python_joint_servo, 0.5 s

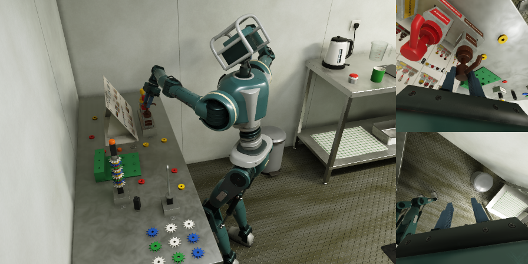R joints 62 82 -32 46 -116 110 138, 298 -740 278, -2 0 -100, -1 -100 0, 42. L joints 93 -13 -109 32 -96 92 114, 608 31 197, 17 41 -90, -93 36 -1, 29. Torso joints 432. Base. Camera -532 1360 1157, 42 -71 -56, -86 -51 0
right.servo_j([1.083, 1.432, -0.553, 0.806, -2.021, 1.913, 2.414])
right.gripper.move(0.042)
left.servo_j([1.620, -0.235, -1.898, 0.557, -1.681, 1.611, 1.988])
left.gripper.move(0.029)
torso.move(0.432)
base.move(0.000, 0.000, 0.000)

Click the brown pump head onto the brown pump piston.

right.servo_j([1.095, 1.427, -0.553, 0.801, -2.034, 1.919, 2.411])
left.servo_j([1.619, -0.240, -1.894, 0.539, -1.670, 1.618, 1.969])
left.gripper.move(0.018)
torso.move(0.431)
